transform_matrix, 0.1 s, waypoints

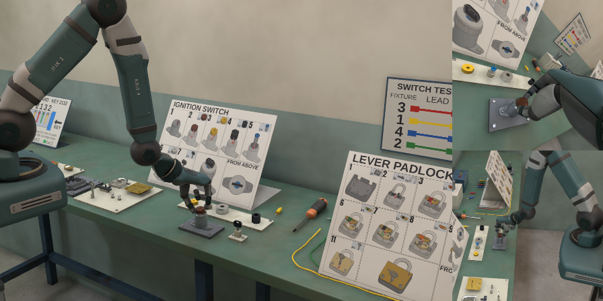R 482 -143 70, 16 0 -99, 89 -42 14, 10, tips 16 29 124, 15 65 126, 6 44 65. Camera -310 -1100 650, 65 69 -32, 73 -68 -1
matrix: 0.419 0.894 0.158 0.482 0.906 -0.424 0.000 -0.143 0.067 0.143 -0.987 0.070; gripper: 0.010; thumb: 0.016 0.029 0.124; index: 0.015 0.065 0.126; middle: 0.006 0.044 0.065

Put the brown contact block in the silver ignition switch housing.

matrix: 0.429 0.902 0.046 0.484 0.901 -0.431 0.051 -0.144 0.066 0.019 -0.998 0.067; gripper: 0.000; thumb: 0.017 0.037 0.123; index: 0.016 0.057 0.124; middle: 0.006 0.044 0.064
